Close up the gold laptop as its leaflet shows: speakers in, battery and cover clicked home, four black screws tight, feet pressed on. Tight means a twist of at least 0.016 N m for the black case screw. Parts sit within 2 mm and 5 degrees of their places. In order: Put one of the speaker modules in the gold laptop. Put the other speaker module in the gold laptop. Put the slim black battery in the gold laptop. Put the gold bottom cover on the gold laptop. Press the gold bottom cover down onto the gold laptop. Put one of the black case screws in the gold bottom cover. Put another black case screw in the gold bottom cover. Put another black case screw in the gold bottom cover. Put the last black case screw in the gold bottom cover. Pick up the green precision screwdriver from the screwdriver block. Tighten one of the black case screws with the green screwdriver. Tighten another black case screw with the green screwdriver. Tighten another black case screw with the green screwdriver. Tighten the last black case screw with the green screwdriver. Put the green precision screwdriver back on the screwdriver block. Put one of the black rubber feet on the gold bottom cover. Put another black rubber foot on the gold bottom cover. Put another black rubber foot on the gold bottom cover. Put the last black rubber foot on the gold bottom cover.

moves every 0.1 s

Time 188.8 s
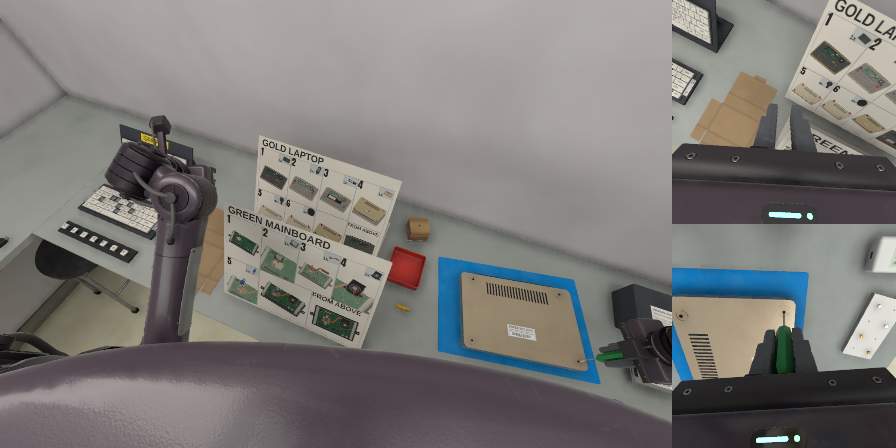C558 R651675270500600500503500400017e629547228 L426623354500583556600500500014e431622255

R499498500500442500500
R499499500500442500500
R499499499501442500500
R499499499501442500500
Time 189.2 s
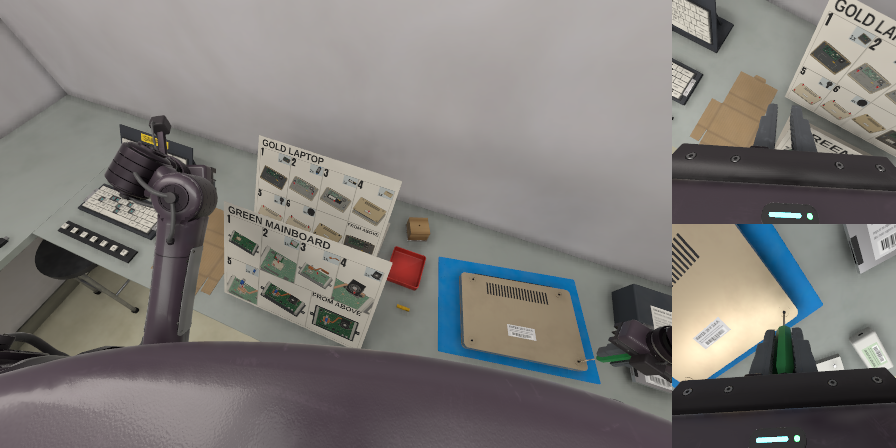C558 R651675270500600500580500440017e629546228 L426623354500583556600500500014e431622255

R499499499500442500500e500504498 Le501500501
R498499499500442500500
R498499500501443500500
R498500498500450500500
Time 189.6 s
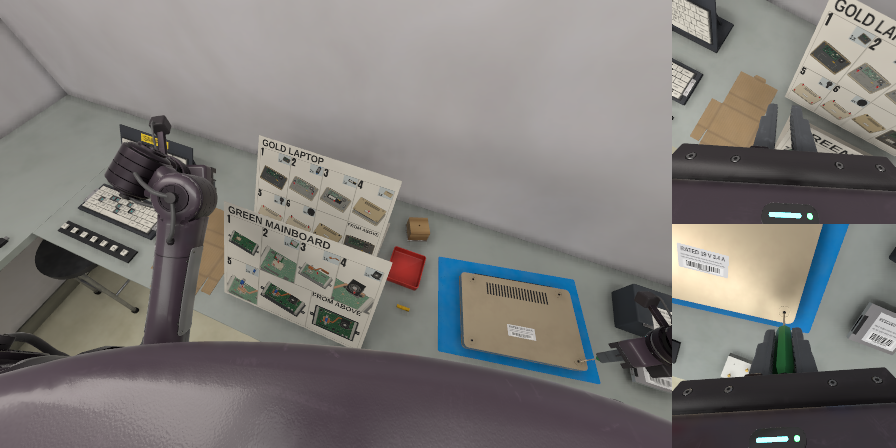C558 R650675271500600500597500523017e629547228 L426623354500583556600500500014e431622255

R499501499500460500500
R499501499500477500500
R499501499
R499501499500499500500
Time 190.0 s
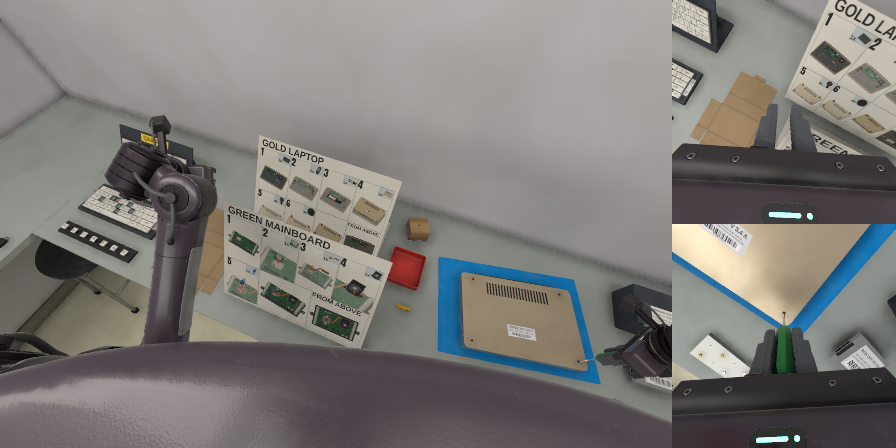C558 R650676271500600500587500549017e629548228 L426623354500583556600500500014e431622255

hold
hold
R499500499500517500500
R499500499500535500500
R499501499500547500500
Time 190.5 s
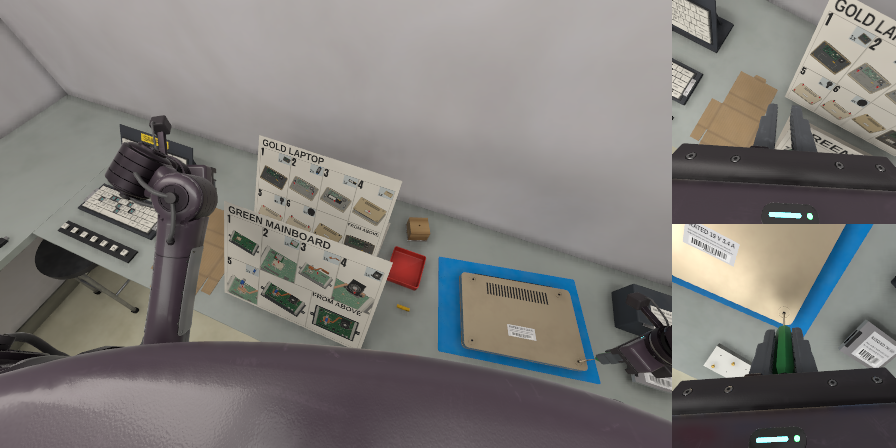C558 R651676271499600500597500525017e629548228 L426623354500583556600500500014e431622255

R499501499500555499500
R499501499500558499500
R499501499500558500500
R499501499500559500500
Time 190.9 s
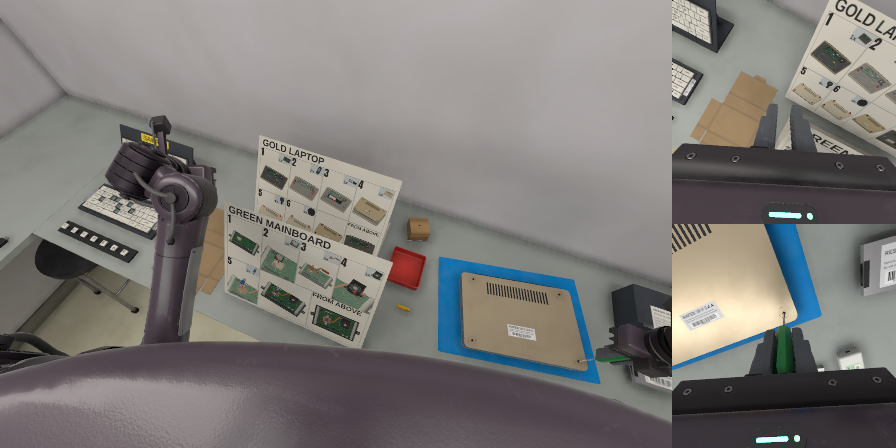C558 R651676271500600500582500443017e629548228 L426623354500583556600500500014e432622255

R499501499500558500500
R499501498500558500500
R499501498500559500500
R498501499500559500500
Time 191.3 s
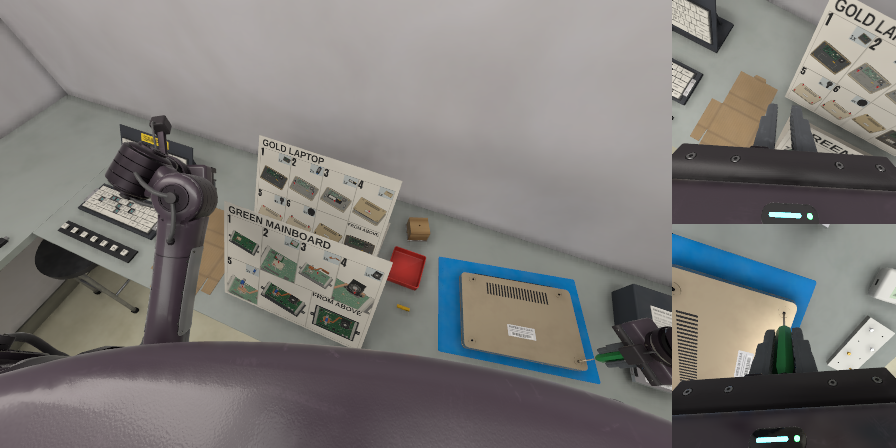C558 R651676271500600500507500400017e629548228 L426623354500583556600500500014e431622255

R498501499499558500500
R498501499500558500500
R498501498500559500500
R498501499500558500500
